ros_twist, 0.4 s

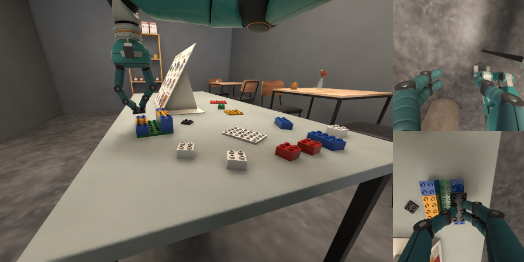R 610 -64 82, -1 -1 -100, 6 100 -1, 7, tips 0 -10 146, 12 14 148, -12 14 146. L 331 391 195, 0 0 -100, 0 -100 0, 60, tips 0 39 145, 12 -38 147, -12 -38 147. Base. Camera 171 -39 150, 85 -39 -35, -42 -91 0

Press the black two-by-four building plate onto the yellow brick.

right_twist: {linear: {x: 0.011, y: 0.000, z: -0.005}, angular: {x: 0.00, y: 0.00, z: 0.00}}
right_gripper: {position: 0.000}
right_thumb: {thumb_x: 0.000, thumb_y: -0.012, thumb_z: 0.012}
right_index: {index_x: 0.000, index_y: 0.013, index_z: 0.007}
right_middle: {middle_x: 0.000, middle_y: 0.013, middle_z: 0.007}
left_twist: {linear: {x: 0.000, y: 0.000, z: 0.000}, angular: {x: 0.00, y: 0.00, z: 0.00}}
left_gripper: {position: 0.060}
left_thumb: {thumb_x: 0.000, thumb_y: 0.000, thumb_z: 0.000}
left_index: {index_x: 0.000, index_y: 0.000, index_z: 0.000}
left_middle: {middle_x: 0.000, middle_y: 0.000, middle_z: 0.000}
cmd_vel: {linear: {x: 0.000, y: 0.000}, angular: {z: 0.000}}
